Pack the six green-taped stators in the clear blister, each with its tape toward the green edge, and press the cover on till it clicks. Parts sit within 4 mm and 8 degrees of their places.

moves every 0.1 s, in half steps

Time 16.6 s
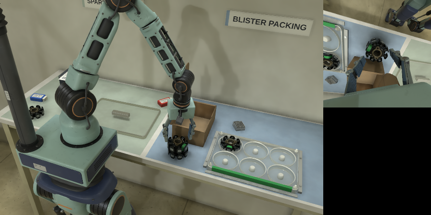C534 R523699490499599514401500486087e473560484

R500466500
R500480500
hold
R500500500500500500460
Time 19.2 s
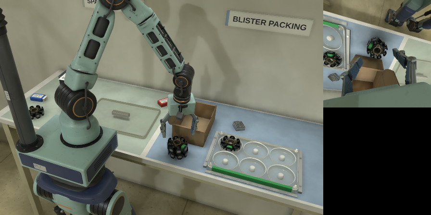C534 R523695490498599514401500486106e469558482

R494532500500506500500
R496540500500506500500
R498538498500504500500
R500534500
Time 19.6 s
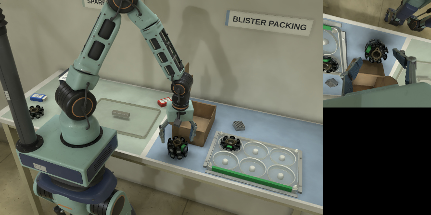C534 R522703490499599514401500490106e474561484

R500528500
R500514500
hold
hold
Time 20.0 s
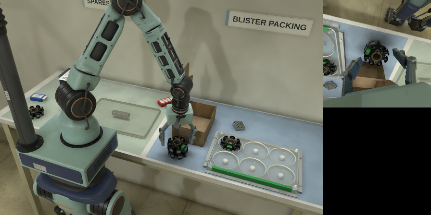C534 R522706490499599514401500490106e477563484

R500500500500500500460
R500500500500500500460
R500500500500500500460
R500500500500500500460
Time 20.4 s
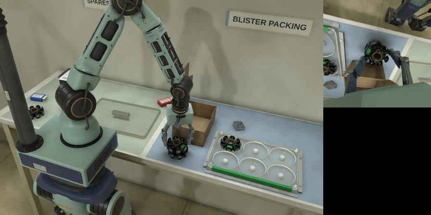C534 R522706490499599514400500490086e477563484

R498500500500500500460
R500500500500500500490
R500498500500500500490
R500488500500500500490
R500474500
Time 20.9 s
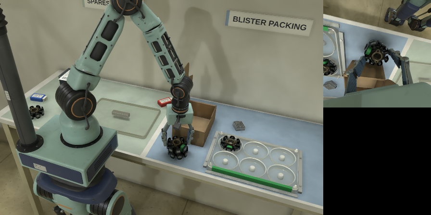C534 R522706490499599514401500490086e477562484

R500462500
R502454500
R500458500
R500468500
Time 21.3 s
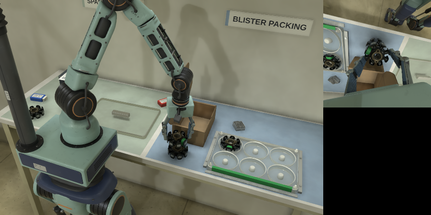C534 R522697490499599514401500490086e470558482

R500484500
hold
hold
hold
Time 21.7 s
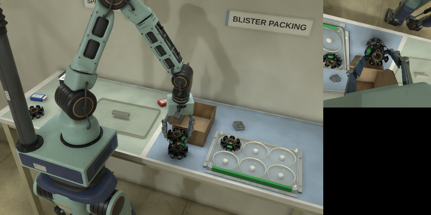C534 R522695490499599514401500490086e469557482

R514496492500504500500
R530492484500510500500
R548490476500524500500
R560488474500542498500
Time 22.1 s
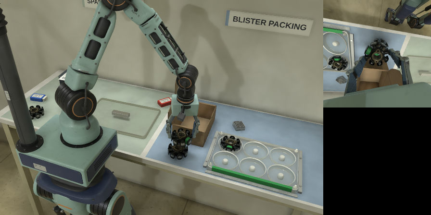C534 R528694487500599514400500499086e471559482

R564486472500554498500e520516518
R566486472500560498500
R568490474498562500500
R570492474498562500500
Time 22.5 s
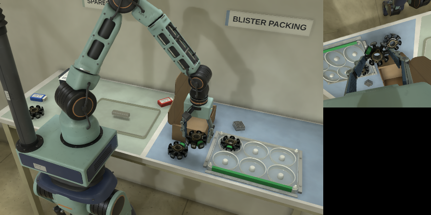C534 R543691481505599512409500542086e477563486

R570496478500562498500
R568500478500562498500
R568508480498562498500
R570518482498560498500
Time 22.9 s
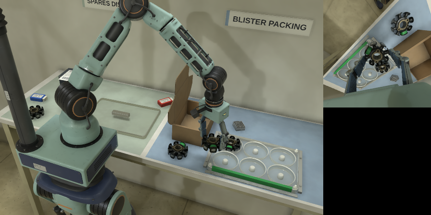C534 R558692476510599508438500579086e484570492

R564530486500548498500
R556536486500532498500
R538534492500516498500
R520528496e522528508
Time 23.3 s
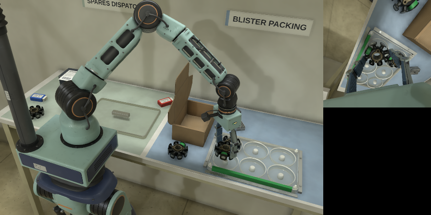C534 R570699474512599505461500592086e494580495

R506514500e510514506
hold
R498498500
hold
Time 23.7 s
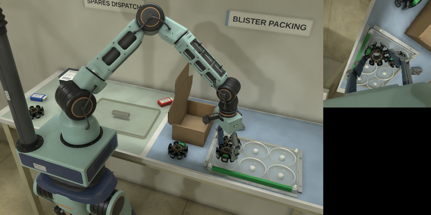C534 R571702474513599505461500592086e495582496

R500500500
R500508502
R500520504
R500526504
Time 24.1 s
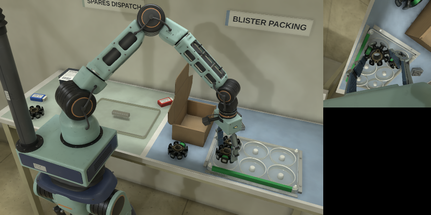C534 R571704474513599505461500592086e496583496

R500526502
R500524500
R500524500
R498522500
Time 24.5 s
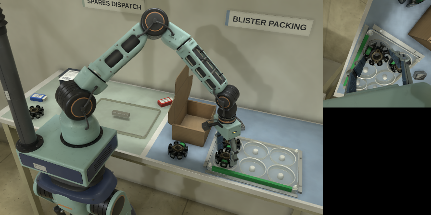C534 R571710474513599505461500592086e499586496

R498518500
hold
hold
R498498500
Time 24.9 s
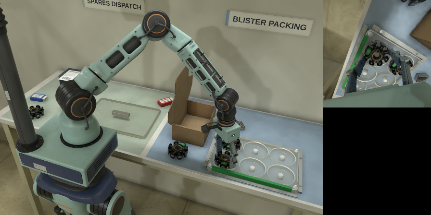C534 R571713474513599505461500592086e500587496

hold
R500500500500500500513
hold
hold
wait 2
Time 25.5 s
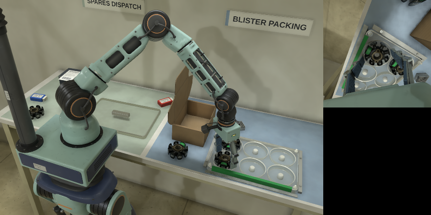C534 R571713474513599505461500592098e500587495

hold
R498498500500498500500
R494484500500496500500
R488468500500492500500
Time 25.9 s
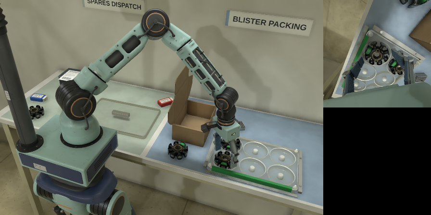C534 R570710474513599506459500591099e499586495

R470456504500474500500
R452450506500456502507
R438454510500444502500e454444478
R432460514500438502500e452446476
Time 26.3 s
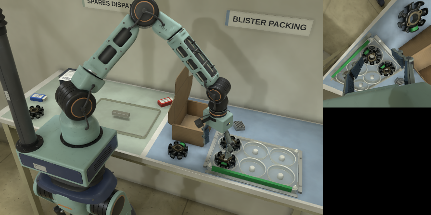C534 R559700476510599509430501572099e491575491

R428466518500434502500e452448474
R428472520500434502500e454454474
R426478524500434502500e456460476
R424482528500434502500e456464478
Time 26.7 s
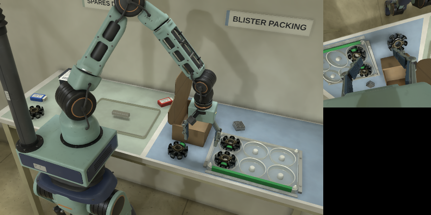C534 R543694480505599513405501530106e480565485

R426492528502436502500e464472480
R426502530502438502500
R428516528500452502500
R436528524500468502500
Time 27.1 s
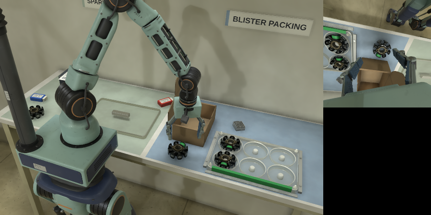C534 R527696486499599514401501489106e473559482

R454534518500484502500
R478530508
R492518502
R498506500
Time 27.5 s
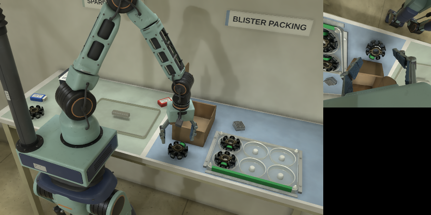C534 R523701488498599513401500485106e474560482

hold
hold
R504516506
R506534510
R504542506
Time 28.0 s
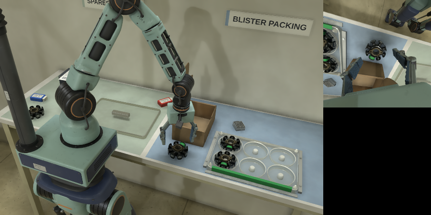C534 R523705489498599513401500486106e477562484

R502544502
R500536500
R500528500
R500516500
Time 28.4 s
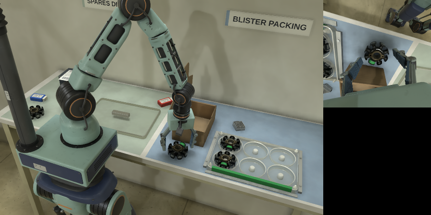C534 R524713489498599513401500485106e484567484

hold
hold
R498500500500500500460
R498500500500500500460
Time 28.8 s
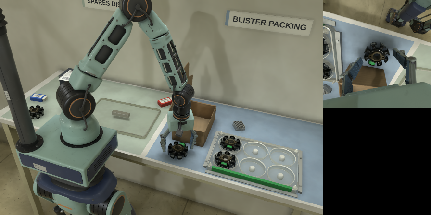C534 R523714489498599513401500486104e484567484

R500500500500500500460
R500500500500500500460
R498500500500500500460
R500500500500500500490
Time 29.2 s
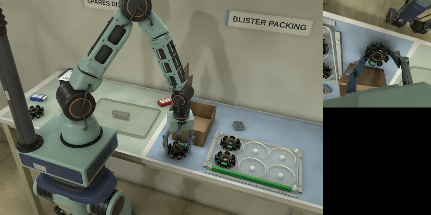C534 R523714489498599513401500486086e484567484

R500498500500500500490
R502488500500500500490
R502474500
R500460500
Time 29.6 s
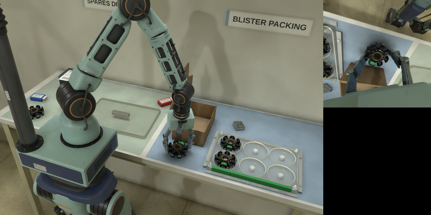C534 R524712489498599513401500486086e482565484

R500452500
R500458500e468482502
R500470500
R500484500
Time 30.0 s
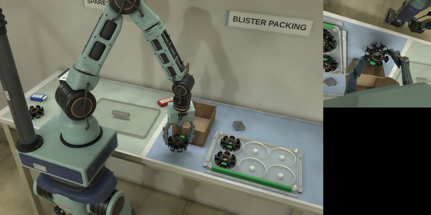C534 R523703489498599514401500486086e476561484

hold
hold
hold
R514494494500504500500
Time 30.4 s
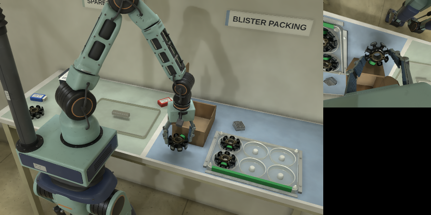C534 R524702489498599514401500486086e475561484

R530490484500510500500
R544486476500526500500
R552482472500542500500
R552482474500554498500
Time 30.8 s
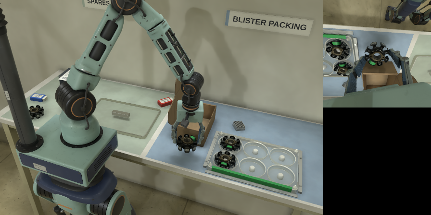C534 R534699484501599514400500510086e478562484

R546486476500558498500
R542486478498562498500
R542486480500564500500
R542486482500562500500e506514526
